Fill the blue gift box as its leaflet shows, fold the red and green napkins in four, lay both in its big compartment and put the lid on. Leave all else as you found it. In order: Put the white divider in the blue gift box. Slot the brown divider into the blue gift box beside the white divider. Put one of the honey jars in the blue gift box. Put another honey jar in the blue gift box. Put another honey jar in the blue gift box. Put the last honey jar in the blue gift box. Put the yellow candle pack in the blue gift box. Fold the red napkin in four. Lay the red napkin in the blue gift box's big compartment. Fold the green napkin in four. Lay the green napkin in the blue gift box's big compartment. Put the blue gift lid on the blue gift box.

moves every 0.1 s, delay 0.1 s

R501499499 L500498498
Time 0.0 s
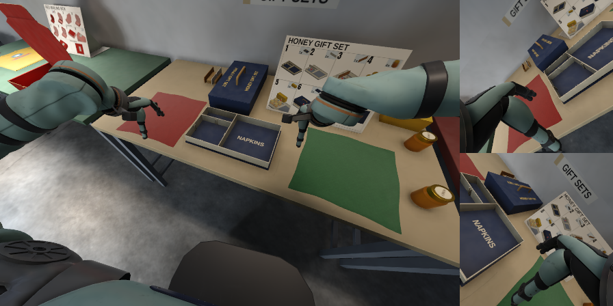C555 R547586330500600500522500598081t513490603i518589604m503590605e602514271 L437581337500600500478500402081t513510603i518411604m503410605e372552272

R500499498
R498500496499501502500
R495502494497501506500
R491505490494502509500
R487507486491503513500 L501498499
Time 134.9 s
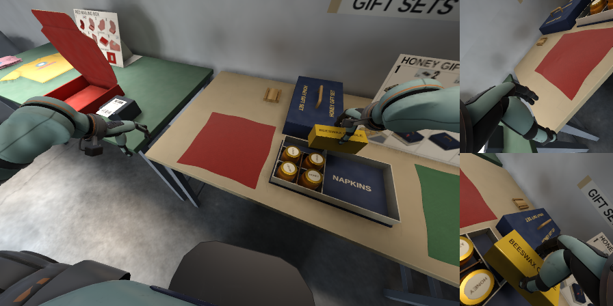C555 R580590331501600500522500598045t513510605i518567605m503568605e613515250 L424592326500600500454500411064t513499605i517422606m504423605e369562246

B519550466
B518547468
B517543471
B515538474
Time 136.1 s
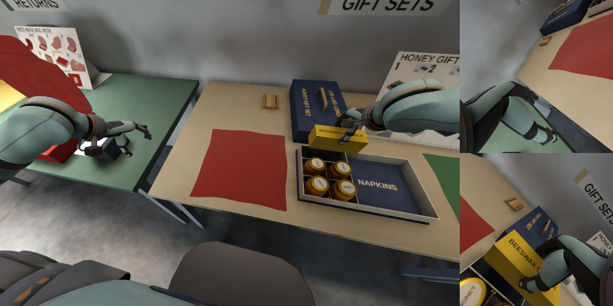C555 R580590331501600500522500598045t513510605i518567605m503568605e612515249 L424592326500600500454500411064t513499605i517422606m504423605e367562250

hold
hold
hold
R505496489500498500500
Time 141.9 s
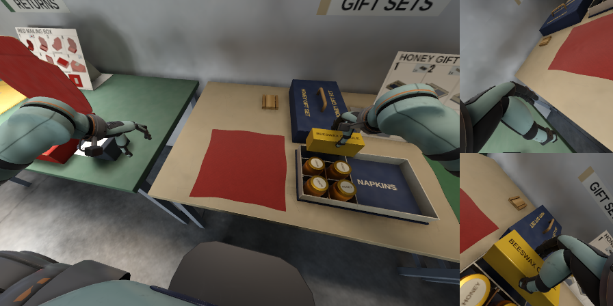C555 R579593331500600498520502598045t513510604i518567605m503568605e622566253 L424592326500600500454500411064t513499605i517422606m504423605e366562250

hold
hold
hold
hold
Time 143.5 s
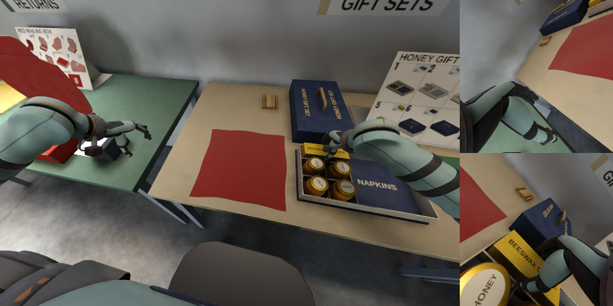C555 R579612331501600500520500598045t512509604i518567605m504568605e620577249 L424592326500600500454500411064t513499605i517422606m504423605e366562250

Rt500503500i500498500m500499500 L522498506500497500500t500496500i500507500m500505500
R501497499t500499500i500501500m500501500 L534497508500495500500t500496500i500509500m500505500e505474534
R501495499t500499500i500501500m500501500 L542497509500494500500t500496500i500504500m500505500e511468543
R500486499t500498500i500502500m500502500 L545497510500493499500t500496500i500503500m500505500e517480549
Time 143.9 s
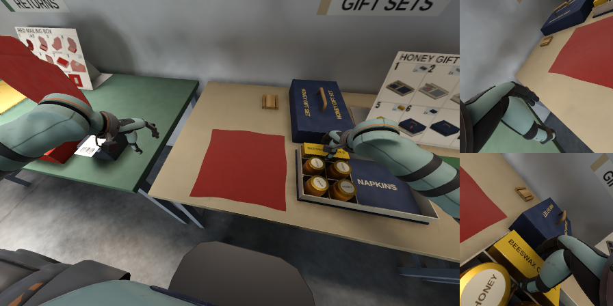C555 R579612331501600500520500598047t512508604i518568606m504568605e620577249 L433592328500600500458500409056t513496605i517428606m504427605e368555259

R497477498t500498500i500502500m500503500 L545496509501493499500t500496500i500502500e522507551
R484476496t500495500i500506500m500505500 L546496507501493499500t500496500m500502500e529527553
R469480495t500497500 L548497505500493499500t500496500m500502500e537529554
R459487494 L548496504500493500500t500488499i500507499m500504499e541522551
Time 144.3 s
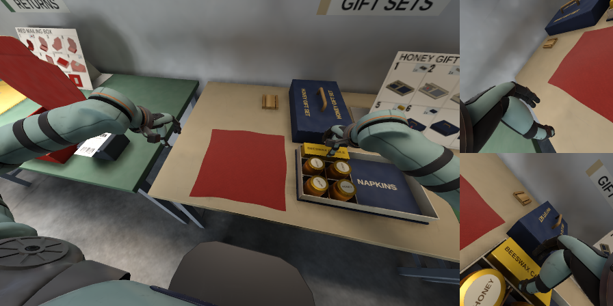C555 R576604330501600500520500598053t512506604i518571606m504572605e620574251 L452591333500600500468500405048t513492605i517431606m504432605e376555281

R454495492 L547497502501494500500t500498500i500501500m500501500e544517545
R453497491 L544504501501494499500t500501500m500499500
R453498491i499500500 L537513501501495499500
R453500492500499501500 L523523500500497500500t500503500m500498500
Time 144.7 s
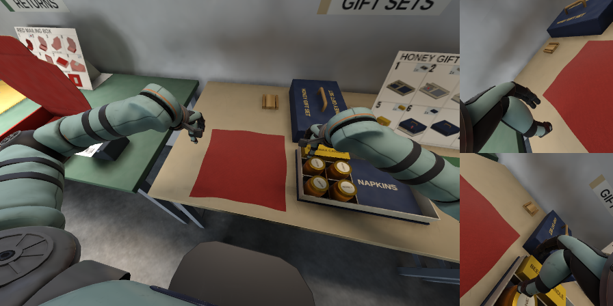C555 R557601327501600500520500598058t512504604i518574605m504574605e612574262 L472592334500600500478500402041t513487604i517434606m504434605e395563300

R455504492 L510530499
R466515493 L503533498
R479525495 L500532498501500499500
R491525497 L500527499
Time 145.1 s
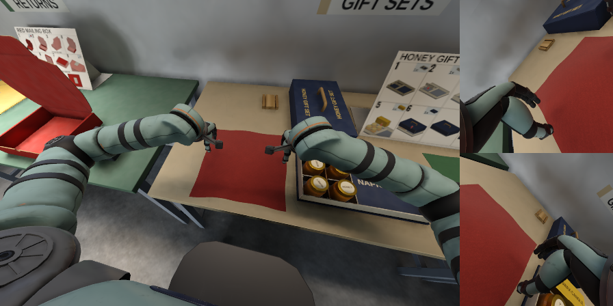C555 R539605324500600500519500598058t512504604i517574605m504574605e601577271 L479605335499600500481499402045t513489604i517433606m504432605e402572302

R499520499 L501520499
R501511499 L501510499
L500502499500500500500
hold
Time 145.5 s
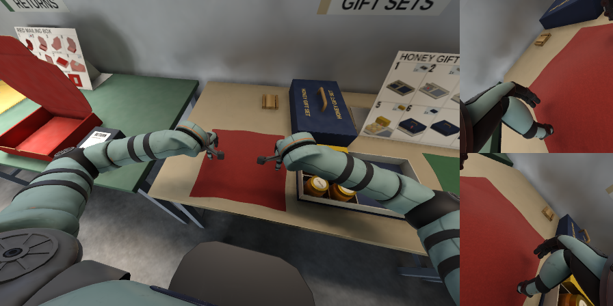C555 R536614324500600500519500598058t512504604i517574605m504574605e599583270 L479614335500600500481500402045t513489604i517433606m504432605e401579299

hold
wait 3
R500499499
L500498500
hold
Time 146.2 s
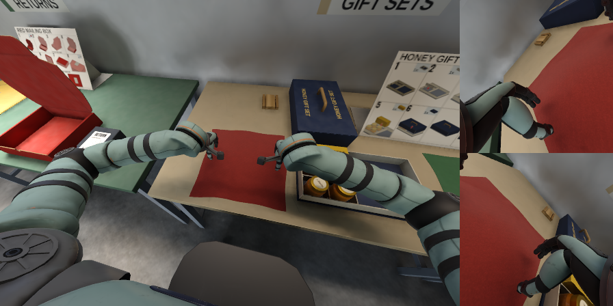C555 R536614324500600500519500598058t512504604i517574605m504574605e599583269 L479614335500600500481500402045t513489604i517433606m504432605e401579299

hold
hold
R500506498t500506500i500496500m499495500 L501507498
R500515498 L501515498
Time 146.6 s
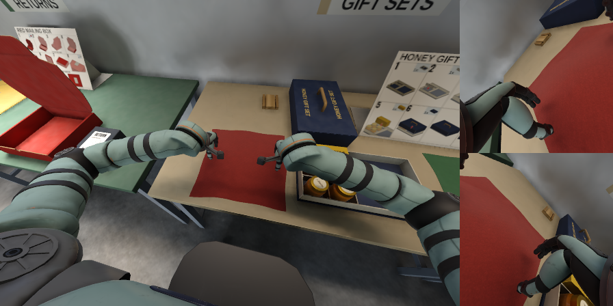C555 R536615324500600500519500598058t512504604i517574605m504574605e599583269 L479615335500600500481500402045t513489604i517433606m504432605e401579299

R500518499i500496500m500495500 L500517498
R500516499t500502500i500499500m500500501 L500517498
R500512499t501506500i500496500m500498500 L500513499
R500508499t500501500i500499500m500499500 L500508499
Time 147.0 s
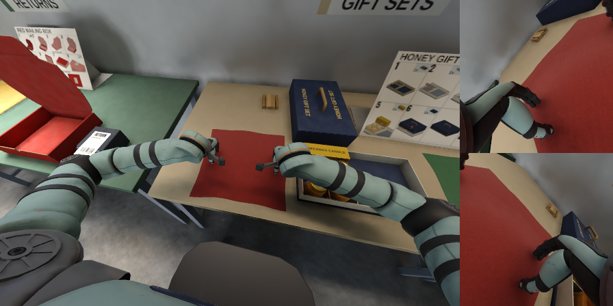C555 R536623324500600500519500598048t512509604i517570605m503570605e598587267 L479623335500600500481500402045t513489604i517433606m504432605e401583297

R500504499t500505500i500497500m500497500 L500503499
Rt500499500i500499500m500499500
hold
Rm500501500 Li500499499
hold
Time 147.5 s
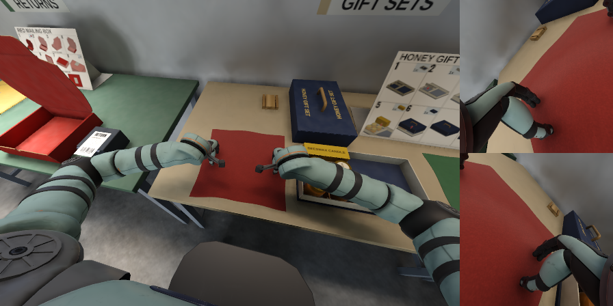C555 R536624324500600500519500598043t513512604i517568605m503568605e598588267 L479624335500600500481500402045t513489604i517432606m504432605e401584296

R500500499t500499500 L501500499
R501501498i501500500 L501501499
R501502498
R500502499500500500500 L500502499
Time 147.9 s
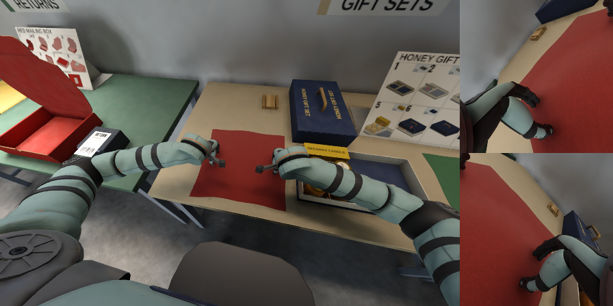C555 R537625324500600500519500598045t513511604i518568605m504568605e598588267 L479625335500600500481500402045t512489604i518432605m504432605e401584296

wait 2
Rt500505500i500495500m500495500 Lt500495500i500505500m500505500
hold
Li500505500
Rt500504500i500495500m500495500 Li500504500m500504500
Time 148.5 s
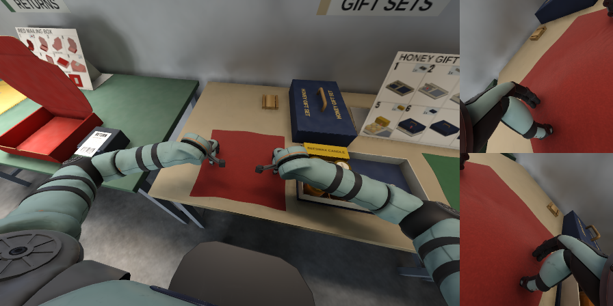C554 R536625324500600500519500598039t513513604i518566605m504565605e598588267 L479625335500600500481500402040t512488604i517436605m504435605e402584296

Rt500504500i500495500 Lt501495500i500504500m500504500
Rt500504500i500495500m500495500 Li500504500m500504500
Rt500504500i500495500m500495500 Lm500504500
Rt500504500i500495500m500496500 Lt501495500i500503500m500504500
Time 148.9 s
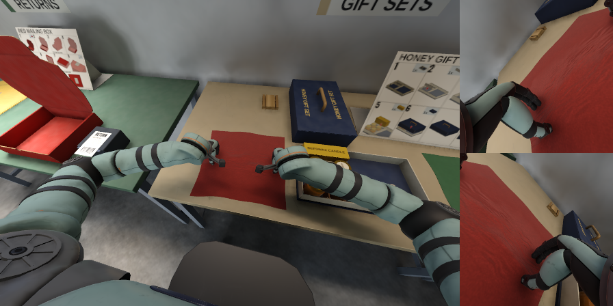C554 R536625324500600500519500598032t513516604i518561605m504560605e598588267 L479625335500600500481500402034t512487604i517440605m504440605e402584297

Rt500504500i500495500m500495500 Li500503500m500504500
Rt500505500i500494500m500495500 Lt500495500i500503500m500504500
Ri500494500 Lt500494500i500503500m500504500
Rt500505500i500494500m500495500 Li500503500m500504500
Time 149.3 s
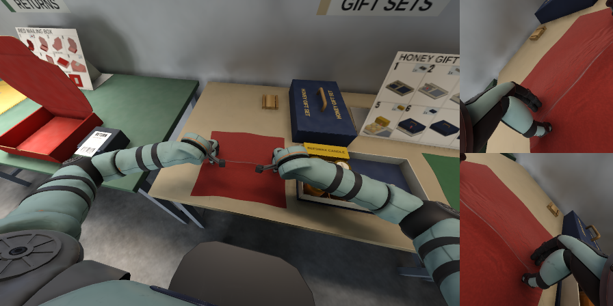C554 R536625324500600500519500598025t513518605i518558606m504555605e598588267 L479625335500600500481500402030t512485605i517443605m504444605e402584297

Rt500505500i500494500m500495500 L500501500t500494500i500503501m500504501
Rt500505500i500494500 Lt501494500i500503501m500504501
Rt500505500i500493500m500495500 L500502500t501494500i500504500m500505500
Rt500505500i500493500m500495500 Lt500494500i500506500m500506500
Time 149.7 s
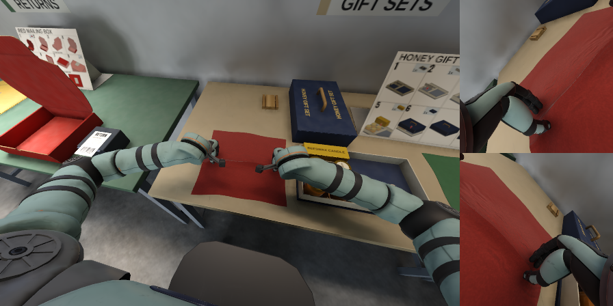C554 R536625324500600501519499598014t513523605i518551606m504549605e598588267 L479624335500600500481500402022t512481605i517446606m504448606e402584296

Rt500505500i500493500m500495500 Lt500494500i500506500m500506500
Rt500505500i500493499m500495500 Lt500494500i500507500m500505500
Rt500506500i500492498m500495500 Lt500493500i500502499m500506500
Rt500506500m500495500 Lt500494499m500506499
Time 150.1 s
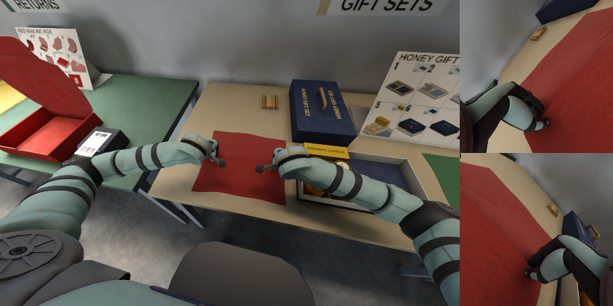C554 R536625324500600501519499598004t513528605i518545606m504544605e598588267 L479624335500600501481501402010t513476605i517451606m504455606e401584296

Rt500505499m500498499 Lt500494500m500506500
Rt501514495i499490496m500495497 Lt500494500
R501502500t502521492i498486494m500493496 Lt500494500
R501502500t502523491i497485493m500492496 Lt500496499i500501500m500501499
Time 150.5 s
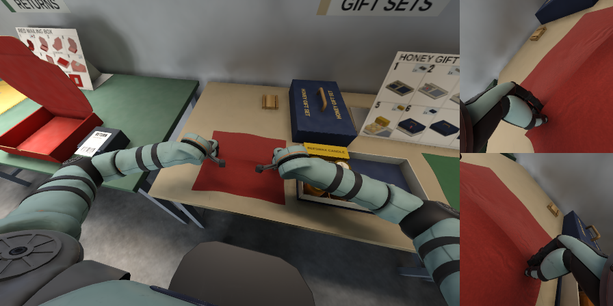C554 R536624324500600500519500598000t513529605i519542605m504541605e598588267 L479624335500600500481500402003t513471605i517450605m504461606e402584297

Lt501489496i500507498m500504498
Lt501482493i500511496m500506496
Rm502495497 L500502500t502479491i499512495m501508496
R501503499
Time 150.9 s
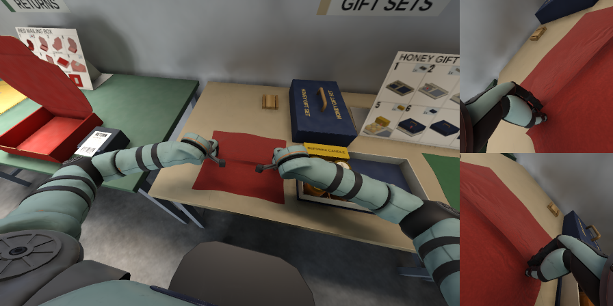C554 R536624324500600500519500598000t512529605i518541605m502539605e598588267 L479625335500600500481500402000t514468605i518454604m503462605e402584296

Lm502506497
hold
hold
R500491499 L500489499m501506496
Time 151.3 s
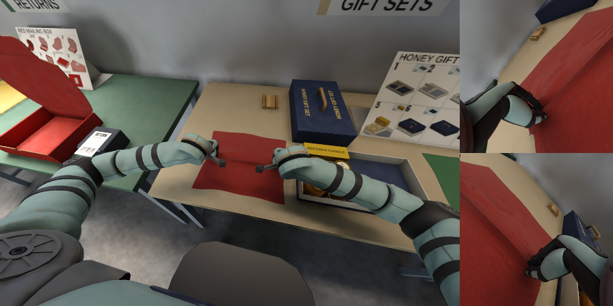C554 R536624324500600500519500598000t512529605i518541605m503539605e598588267 L479625335500600500481500402000t514467604i517455604m504462605e402584296

R500478498 L499477498499500500500
R500467495499500500500 L499466495498500500500
R499461490497500501500 L498461490497499501500
R499459486495500501500 L496459487496499501500
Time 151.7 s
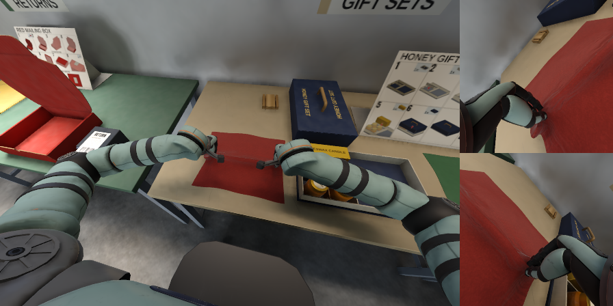C555 R536616323500600499519501598000t512529605i518540605m503539604e599585268 L479616334500600499481499402000t515467604i517455604m503462605e401580298

R499459484494500501500 L495459485494500501500
R498458483494500501500 L495458484493500502500
R498459483493500501500 L495459483493500502500
R499465484494500501500 L496464485494500501500
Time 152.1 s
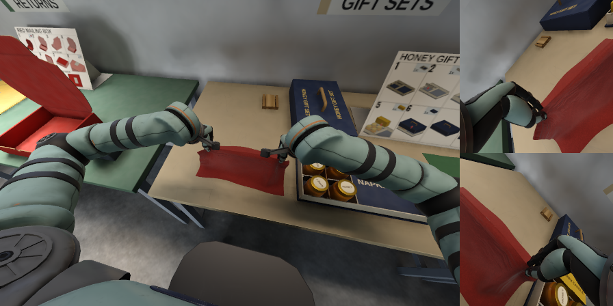C555 R535599316498600492519508598000t512529605i518540605m503539604e600573274 L477599328498600491481491402000t515467604i517455604m503462605e400566303

R500473487495500500500 L497472488495500501500
R500484493 L498484493
hold
R501499499
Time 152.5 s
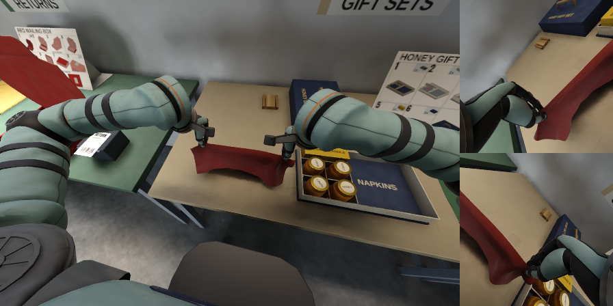C555 R535587311498599485519515597000t512529605i518540605m503539604e602558278 L476587323497599485481485403000t515467604i517455604m503462605e399555305

L499499500
hold
hold
hold
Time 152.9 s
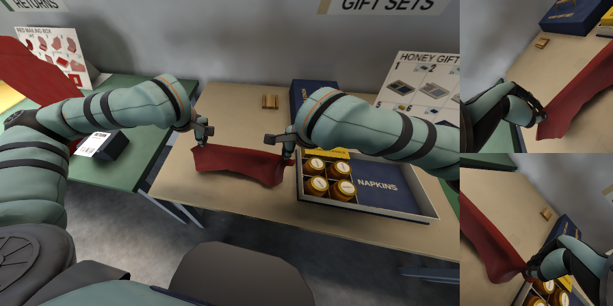C555 R535587311498599485519515597000t512529605i518540605m503539604e602558278 L476587322497599484481484403000t515467604i517455604m503462605e399554305

hold
hold
hold
hold
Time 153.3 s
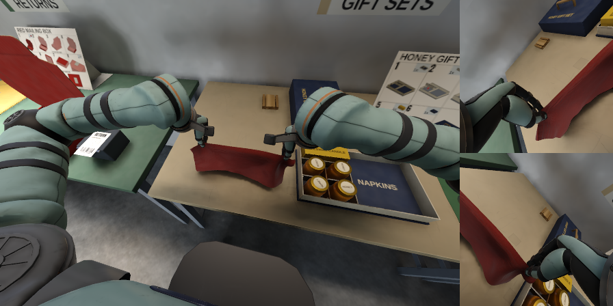C555 R535587311498599485519515597000t512529605i518540605m503539604e602558278 L476587323497599484481484403000t515467604i517455604m503462605e399554305

hold
hold
hold
hold
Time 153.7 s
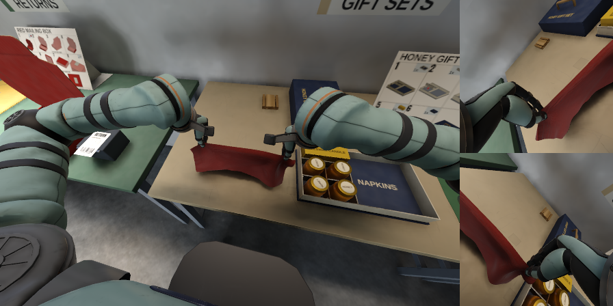C555 R535587311498599485519515597000t512529605i518540605m503539604e602558278 L476587323497599484481484403000t515467604i517455604m503462605e399554305

hold
hold
R504506509 L501506510
R506513520500500501500 L503513521
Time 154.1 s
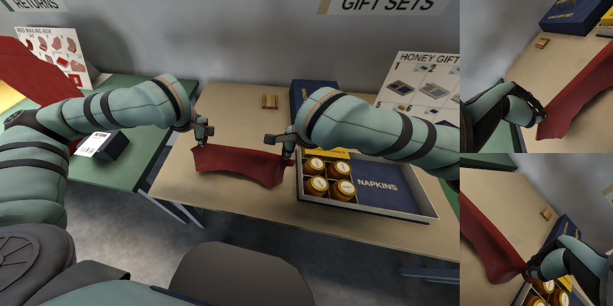C555 R535587311498599485519515597000t512529605i518540605m503539604e602558278 L476587323497599484481484403000t515467604i517455604m503462605e399554305

R507519529 L505519529
R508523533e489536496 L505523533e511530501
R509526533e487535495 L505525534e513531500
R508527531e487530495 L505527533e514528499
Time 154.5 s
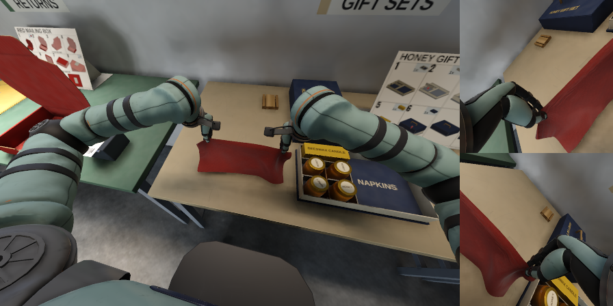C555 R537596324497599484519517597000t512529605i518540605m503539604e598573276 L478596336497599483481483403000t515467604i517455604m503462605e404566306

R508528530 L504528531e514526499
R508529529 L504529530e515524499
R508528529 L504528529
R508526528 L504526528
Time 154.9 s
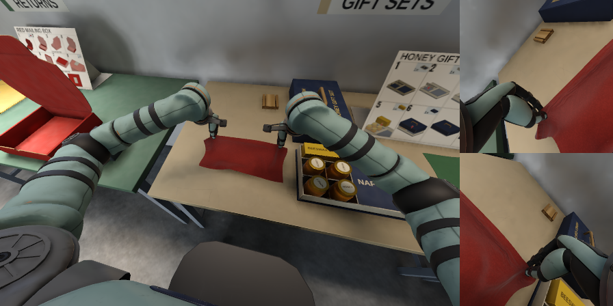C555 R540609338496599484519517597000t512529605i518540605m503539604e592581276 L481609350497599483481483403000t515467604i517455604m503462605e411576306

R507524525 L504524526
R507522523 L503522524
R506519519 L502518521
R505514515 L501514516
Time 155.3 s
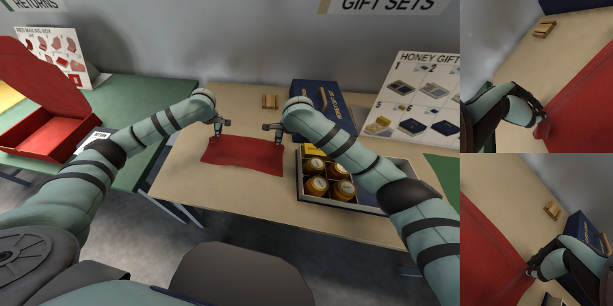C555 R542618348496599484519517597000t512529605i518540605m503539604e588583277 L483618359497599483481483403000t515467604i517455604m503462605e416580306

R504507509 L500508509
hold
R503500499
hold
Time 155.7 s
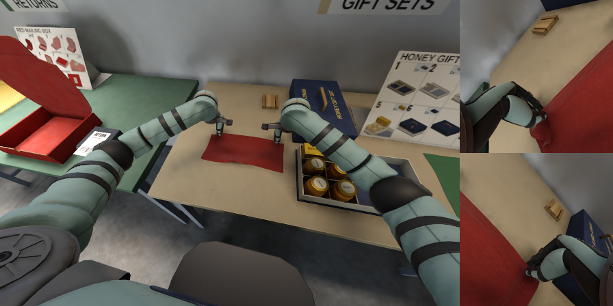C555 R542622353496599484519516597000t512529605i518540605m503539604e585583277 L484622364497599484481484403000t515467604i517455604m503462605e418581306

R500498499500500500500 L500498499500500500500
hold
hold
hold
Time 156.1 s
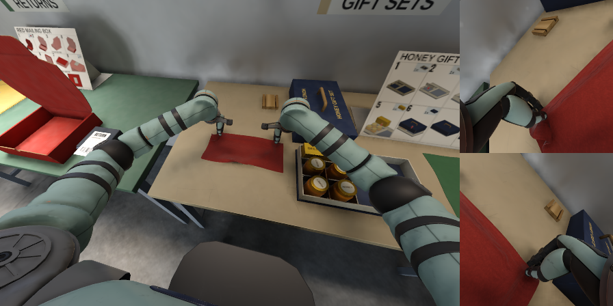C555 R542622353496599484519516597000t512529605i518540605m503539604e585583278 L484621364498599484481484403000t515467604i517455604m503462605e419581307

R500498499 L500498499
hold
hold
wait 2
R502500498t502518493i499491496m500499499 L499499499t500487495i500505498m501501499
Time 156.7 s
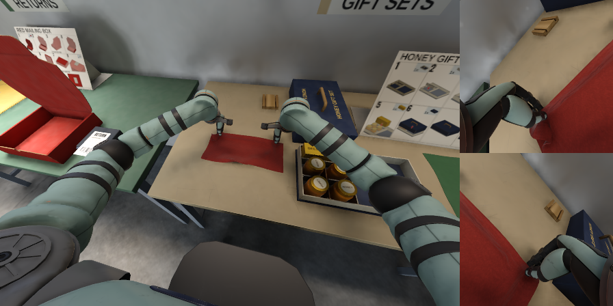C555 R542621353496599484519516597000t512529605i518540605m503539604e585583278 L484621364497599484481484403000t515467604i517455604m503462605e419581307

R504500498t501500498i500511502m500515502 L498500499t498504500i501491501m500485502
R504500499t500481500i500529502m500531502 L498500499t498523501i501480502m500473502
Rt499474500i500532501m500532501 Lt497529501i501477502m500467500
Ri499521499 L500499499t499525500i500479500
